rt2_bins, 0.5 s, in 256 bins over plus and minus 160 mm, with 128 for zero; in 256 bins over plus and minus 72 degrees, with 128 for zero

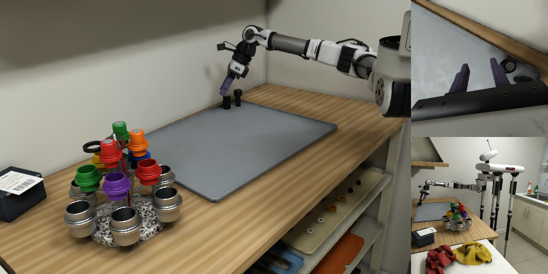R 917 -193 101, 39 32 -86, 62 -78 -1, 42. Base. Camera 9 853 541, 63 -65 -41, -73 -68 -5

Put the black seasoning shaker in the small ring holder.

0 147 88 123 129 126 126 157 128 128 128
